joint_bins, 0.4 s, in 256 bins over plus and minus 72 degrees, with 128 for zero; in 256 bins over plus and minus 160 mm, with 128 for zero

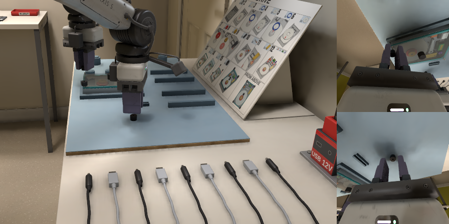R joints -23 24 -52 95 -5 -62 60, 62 -135 45, 0 0 -100, -3 -100 0, 26. L joints -59 -9 -14 93 -28 -38 95, -95 84 70, 0 0 -100, 96 -29 0, 15. Torso joints 673. Base. Camera 144 -859 347, 0 92 -40, 100 2 3

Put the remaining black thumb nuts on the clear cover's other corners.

134 131 119 127 130 128 116 69 128 128 128 127 128 128 128 0 127 128 128 128
